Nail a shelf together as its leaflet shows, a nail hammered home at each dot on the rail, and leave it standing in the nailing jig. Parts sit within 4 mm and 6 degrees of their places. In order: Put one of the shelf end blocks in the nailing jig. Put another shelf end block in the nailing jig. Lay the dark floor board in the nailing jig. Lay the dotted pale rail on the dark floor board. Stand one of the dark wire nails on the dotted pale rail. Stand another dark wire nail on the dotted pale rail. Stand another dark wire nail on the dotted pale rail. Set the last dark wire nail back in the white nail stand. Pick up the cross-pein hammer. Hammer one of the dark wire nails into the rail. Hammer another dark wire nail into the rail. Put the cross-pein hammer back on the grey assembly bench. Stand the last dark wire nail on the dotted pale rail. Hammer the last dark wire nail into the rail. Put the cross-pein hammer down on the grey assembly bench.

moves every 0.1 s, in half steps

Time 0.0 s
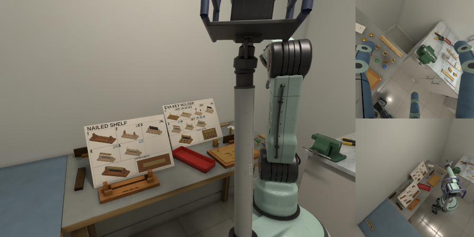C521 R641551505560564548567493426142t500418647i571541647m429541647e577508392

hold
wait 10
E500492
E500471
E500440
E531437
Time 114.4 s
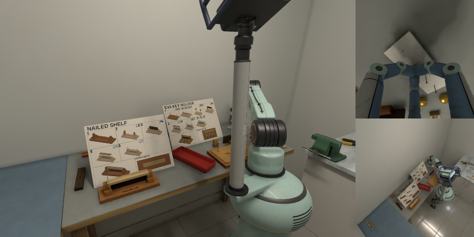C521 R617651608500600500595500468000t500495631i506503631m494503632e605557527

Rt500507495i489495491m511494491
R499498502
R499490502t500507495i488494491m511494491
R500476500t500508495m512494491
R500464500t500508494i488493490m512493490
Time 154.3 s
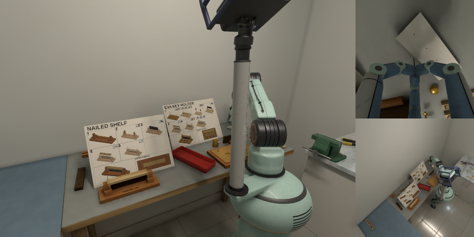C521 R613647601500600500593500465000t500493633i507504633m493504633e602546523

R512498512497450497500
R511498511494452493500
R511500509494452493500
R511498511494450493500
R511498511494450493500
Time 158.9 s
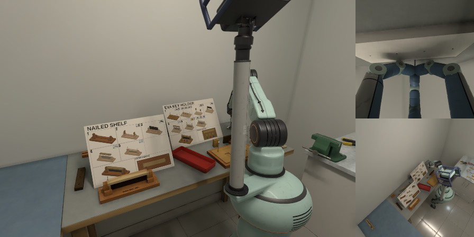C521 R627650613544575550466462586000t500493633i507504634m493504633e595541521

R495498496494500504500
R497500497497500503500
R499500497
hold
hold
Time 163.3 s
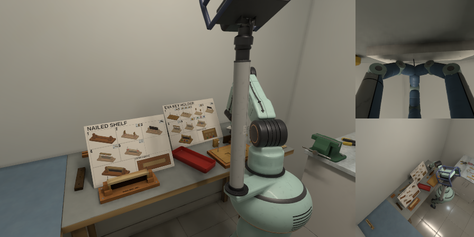C521 R625650604550564558460458581000t500493633i506504633m493504633e592538519

hold
hold
hold
R499500497
R498500495
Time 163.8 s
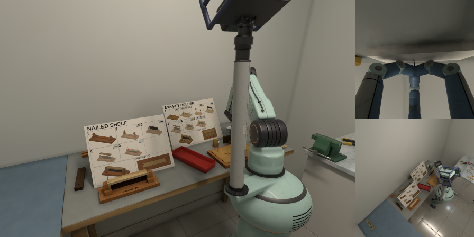C521 R625650604550564558460458581000t500493633i506504633m493504633e592538519

hold
R497500497
hold
hold
hold
R499502497
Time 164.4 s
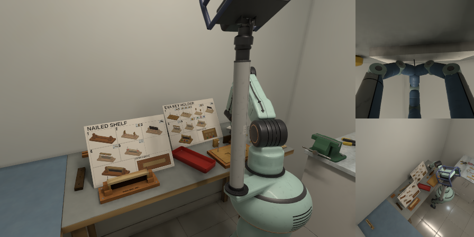C521 R625650603550564558460458581000t500493633i506504633m493504633e591538519

R498500495
Rt500503498i496498497m504498497
R497500497
R497500497
R497500497
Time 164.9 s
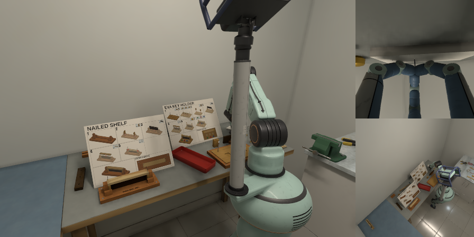C521 R624650602550564558460458581000t500493633i506504633m493504633e591537518

hold
hold
hold
hold
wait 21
Ri497498498
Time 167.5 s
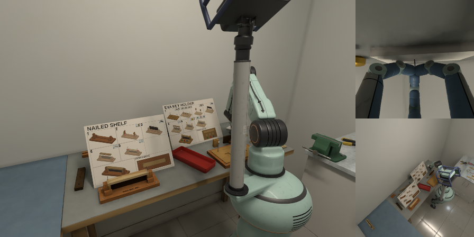C521 R624650602550564558460458581000t500493633i506504633m493504633e591537518

R499500497m504498498
R497500497
R495500496i498498498m503498498
hold
R499500497
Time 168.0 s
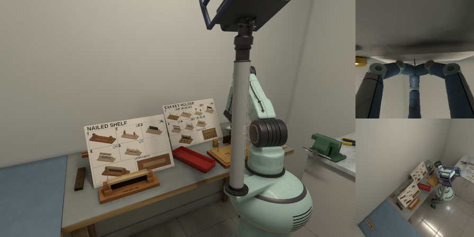C521 R624650602550564558460458581000t500493634i507504633m493504633e591537518

Rt500502498m503499498
hold
hold
hold
hold
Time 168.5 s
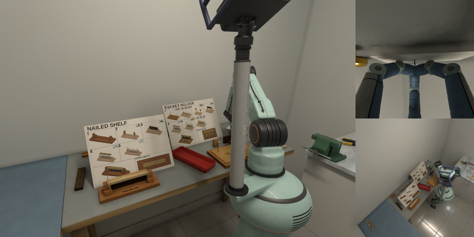C521 R624650601550564558460458581000t500493633i507504633m493504633e591537518

hold
hold
R498498499
R497496497t500504498i496498498m504498498
hold
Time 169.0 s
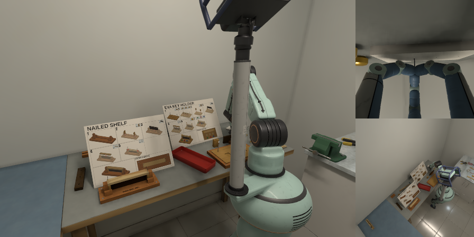C521 R623650601550564558460458581000t500493633i506504633m493504633e590536518

R499500497m504498497
Rt500504497i496497496m506497496
R500500500
R500498500t500505497i496496496
R500488500
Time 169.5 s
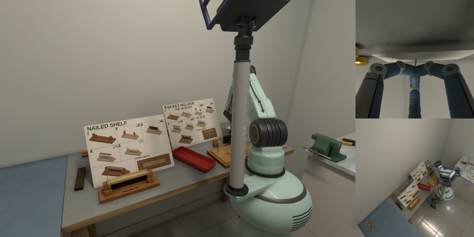C521 R623649601550564558460458581000t500494633i505504633m493504633e590536517

R500476500498502499500
R502456501492508503500
R502440501485512509500
R506434490483516510500t500504497
R515438476485518509500
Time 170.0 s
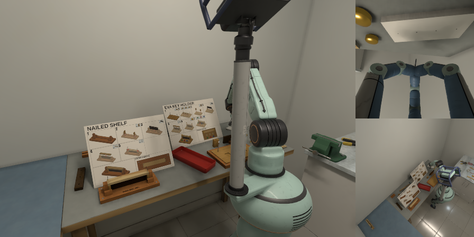C521 R624635599551572546470465589000t500494633i505504633m493504633e591528511

R523448460491518505500
R530458450497516501500
R528468453500514500500
R521478465498510499500
R510490482498506499500
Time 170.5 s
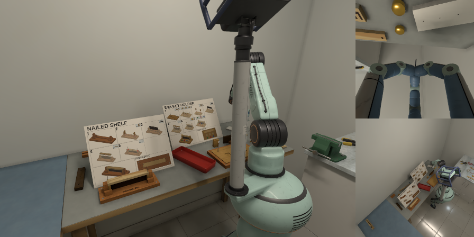C521 R631626588555574538482466592000t500494633i505504633m493504633e593518503

hold
R500500500
hold
hold
B497505500
B492513500
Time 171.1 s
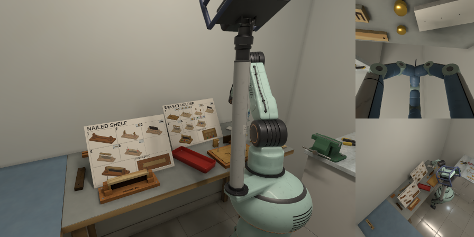C521 R631626587555574537482467593000t500494633i505504633m494504633e592518502

B488521500
B485526499
B484527499
B486524500
B490517500
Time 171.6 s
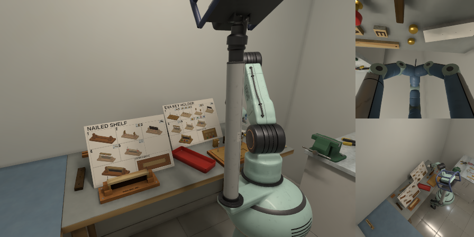C521 R622625573556574538482466592000t500494633i505504633m494504633e584518489

B496508500
hold
R503504503
hold
hold
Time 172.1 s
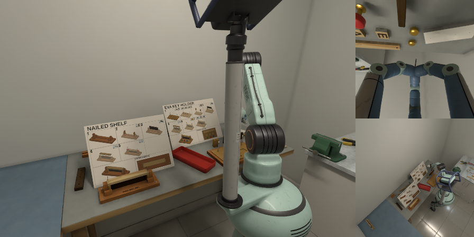C521 R621626573556574537482466593000t500494633i505504633m494504633e583518488

hold
Rm506497496
hold
Ri497496496
hold
R501500498
R503496482500502500500
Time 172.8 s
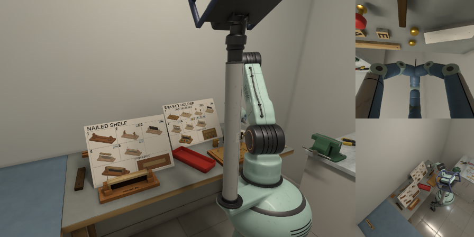C521 R621626572556574537482466593000t500494633i505504633m494504633e583518488

R504490458
R507488436498504499500i497495497
R509490421498506499500
R512498414498508499500
R512504414498508499500
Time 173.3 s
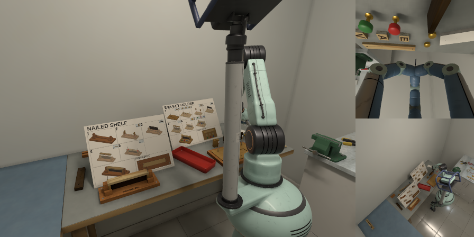C521 R623624555557574535486467593000t500494633i505504633m494504633e583510478

R511512416498508499500
R511520416498506499500
R511528418498506499500
R509534421498508499500
R509542428
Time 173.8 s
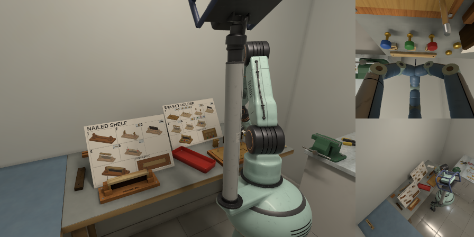C521 R626630532560574531492468594000t500494633i505504633m494504633e583507473

R509548437498506499500
R506552459
R503554482
R500538494
Rm506498496
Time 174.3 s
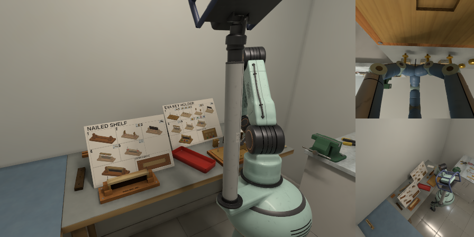C521 R627643522561574529494468595000t500494633i505504633m494504633e584513481

hold
R500500500
hold
R503506503
R507512503503500499500
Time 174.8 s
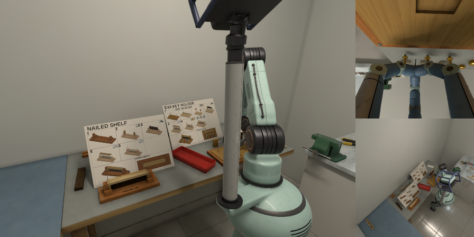C521 R628643522561574529494468595000t500494633i505504633m494504633e584513482

R511518505503500497500
R511518505502500496500
R511516505502500494500
R509516504504500495500
R506512502
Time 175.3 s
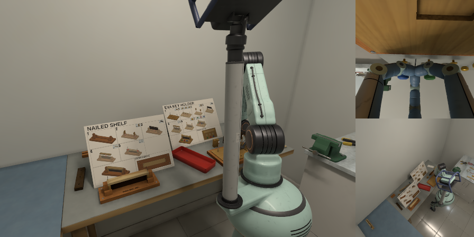C521 R630648524563571531493466594000t500494633i505504633m494504633e585518488

Ri498494497
R502500501
hold
hold
R496502498
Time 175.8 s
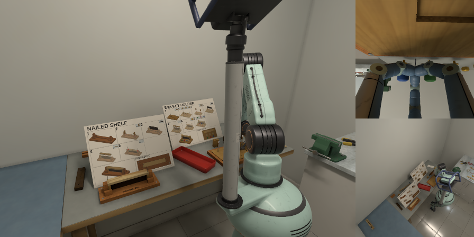C521 R631649524564571531493466594000t500494633i505504633m494504633e586519489

R494504498
R493504495
R493502495
R494500498499500502500
R494500498498500504500
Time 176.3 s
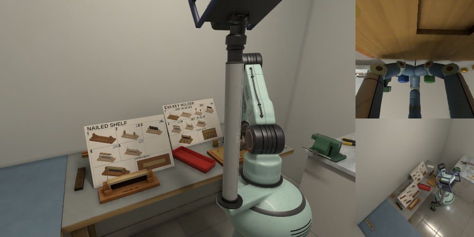C521 R629649523563571531493466594000t500494633i505504633m494504633e585519489

R494498498498500506500
R494496498497500507500
R494496498494500510500i496497496
R493498497493500512500
R493498495494500515500
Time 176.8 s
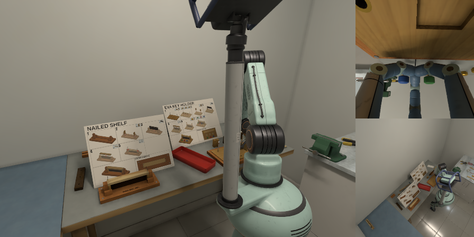C521 R628649522557578527496470595000t500494633i505504633m494504633e586516486

R493498497493500517500
R494498498495500511500
Rm506498495
hold
hold
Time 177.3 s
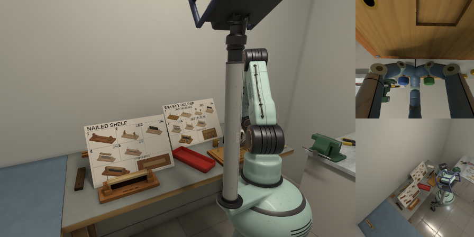C521 R628649522552582525498472596000t500494633i505505633m494504633e588514483

R498500499501500498500i496495497m505496496
R500500500502500496500
R502502501502500494500
R504502502502500494500
R507500503
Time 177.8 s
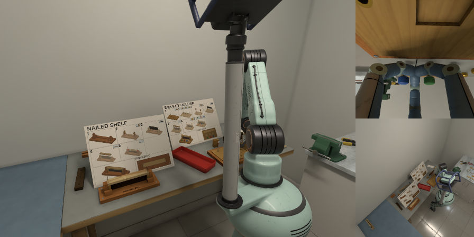C521 R629649523555579527496470595000t500494633i505504633m494504633e587515485

R509498504
R507492503498500506500
R506486502494500510500
R506480502491500516500
R503480503492500518500
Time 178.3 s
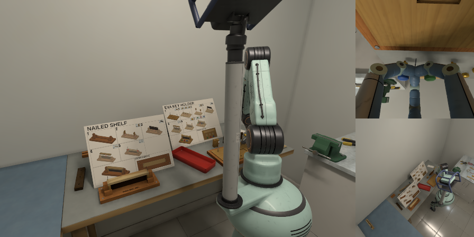C521 R630646523549584523499474597000t500494633i505504633m494503633e590512481

R501486503
R499496502498500504500
hold
hold
R501490498498500504500
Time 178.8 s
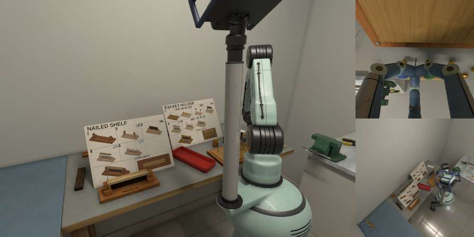C521 R630644523545587521500476597000t500494633i505504633m494503633e591510478

R499478497496500509500
R498470499495500511500
R497468503493500512500
R495458513493494512500
R489448526492486514500
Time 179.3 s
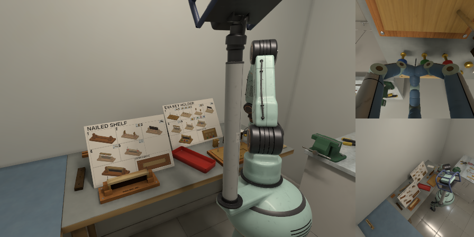C521 R629635525535592518499481598000t500494633i505504633m494503633e591505470

R484440543492474514500
R478436562493464512500
R473442575491456511500m506498496
R470452583490450513500m505497495
R470472587488448512500
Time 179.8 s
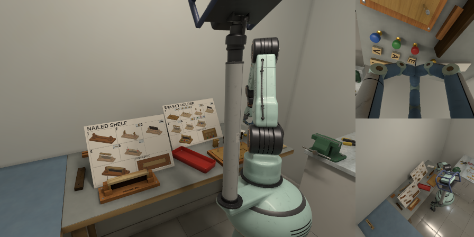C521 R622620544516597519465488593000t500494633i505504633m494503633e591503467

R470490594487446510500m505497496
R470512594488446508500
R471530590486448507500
R472548582487452505500
R475560576490456504500
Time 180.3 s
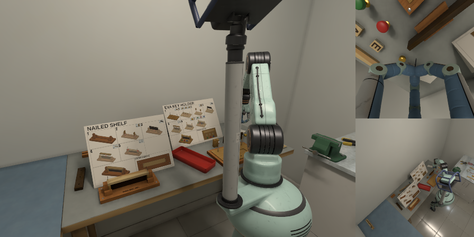C521 R613627568503600509426496567000t500494633i505504633m494503633e594518487

R477568571490460504500
R477572564490462502500
R481576555491468501500
R485576546494474500500
R490568530498482499500
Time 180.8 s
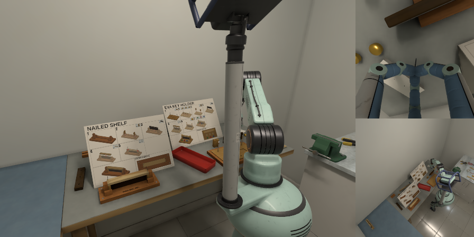C521 R608647583500600500409500542000t500494633i505504633m494503633e595542506

R495554513500492500500
R499542502
R500534500
R500526500
R500516500
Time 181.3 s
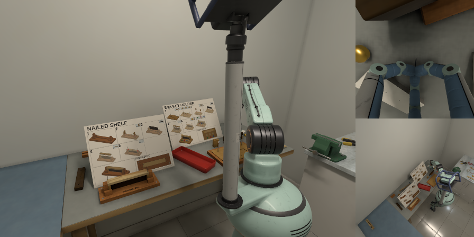C521 R608657583500600500409500540000t500494633i505504633m494503633e595550510

R500508500
hold
hold
Rt500502499i497498498m503498498
Rt500501500i499500500m501500500
Rt500498500i502501500m498501500
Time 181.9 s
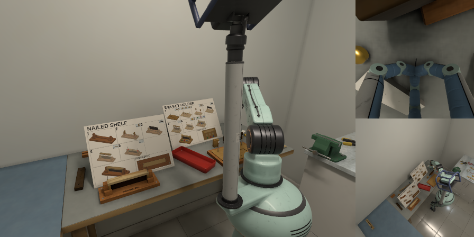C521 R608657584500600500409500541000t500494633i505504633m494504633e595550510

Rt500496500i504502500m496502500
Rt500491500i508504500m493504499
Rt500492500
hold
hold
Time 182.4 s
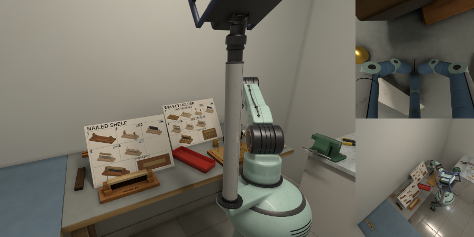C521 R608657584500600500409500541014t500485633i513508633m487508633e595550510

Ri501500500
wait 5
R500494500
R500488500500504500500
R500486500500526500500
R501488498500552500500
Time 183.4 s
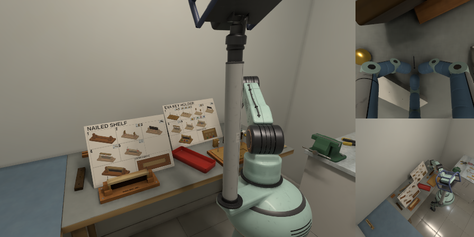C521 R608655583500600500415500552015t500484633i513508633m487508633e595549509

R501492498498572499500
R500496500498582499500
R500500500500584500500
R500498500500586500500
R501498498500586500500
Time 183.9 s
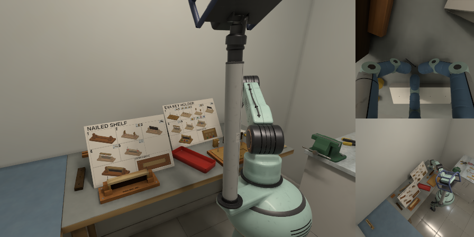C521 R608654583500600500477500597015t500484633i513508633m487508633e595548509

R499500497500584500500
R498500499499584502500
R500502500499584502500
R501504498500586500500
R501502498500586500500
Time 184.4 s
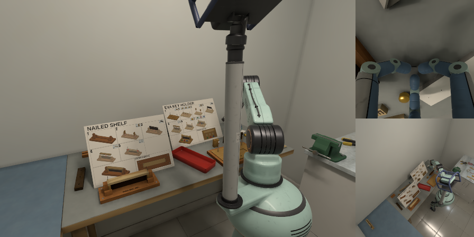C521 R608654583500600500554500584015t500484633i513508633m487508633e595548509

R500502500500586500500
R500504500500582500500
R500508500500558500500
R500510500500534500500
R500506500500514500500
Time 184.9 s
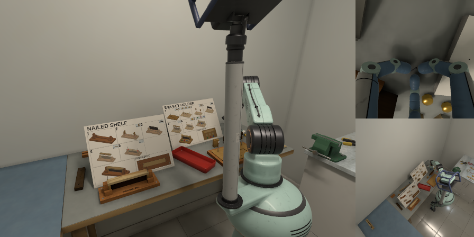C521 R608656583500600500590500544015t500484633i513508633m487508633e595549509

R500502500500504500500
hold
hold
R500504500
R500508500
R500508500
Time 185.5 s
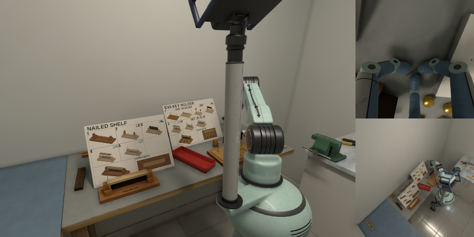C521 R608657583500600500590500543015t500484633i513508633m487508633e595549510

R498506499
R498506499
hold
R500504500
hold
Rt500505500i496497500m504498500
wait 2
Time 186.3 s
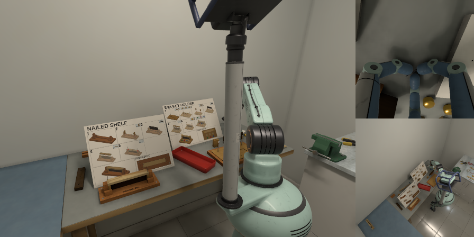C521 R608658583500600500590500543008t500489632i510506632m489506632e595550510

Rt500504500i496498500m504498500
Rt500504501i496498501m503498501
Rt500504501m503498501
Rt500504500i496498500m504498500
Rt500501499i498499499m501499499
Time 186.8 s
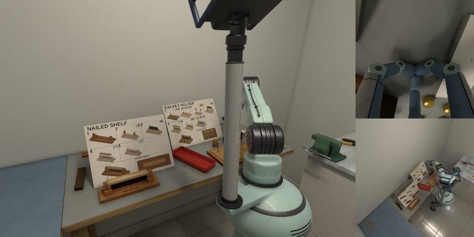C521 R608657583500600501590500543000t500493633i507504633m493504633e595550510

Rt500503497i496497496m504498496
Ri495497496m504497496
hold
Rt500504498m505497497
hold
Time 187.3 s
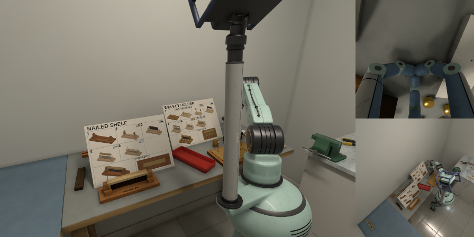C521 R608657583500600500590500543000t500493632i507504633m493504632e595550510

hold
R501502498
R501498498
R500496500
R500492500i494497496
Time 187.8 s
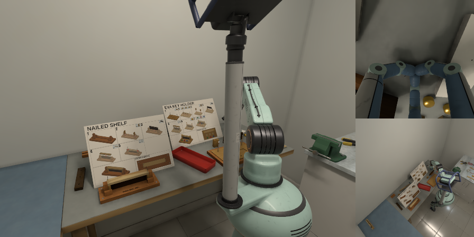C521 R608657583500600500590500543000t500493633i507504633m494504632e595549509

R500490500
R500490500
R500488500
R500488500
hold
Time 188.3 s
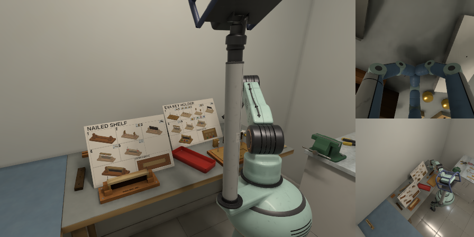C521 R608654583500600500590500543000t500493633i507504633m494504632e595548509

hold
R500500500
hold
R500496500
R500480500
R499464502502498501500
R501462509512492503500
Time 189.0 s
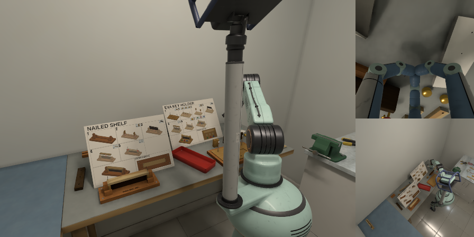C521 R608650583500600501590500544000t500493633i507504633m494504632e595545508

R500468515522484505500
R499478517525480508500
R500486520527478509500
R500488522529478508500
R500488522529480508500
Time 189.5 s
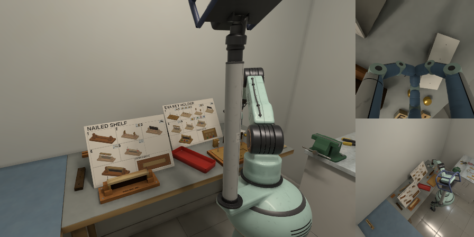C521 R607644589491597523581493559000t500493633i507504633m494504632e597537502

R500488520527480507500
R500488520527478507500
R500490520529478508500
R502492520528480510500i495497497m503498498
R500494522528480510500t500503498m502498498
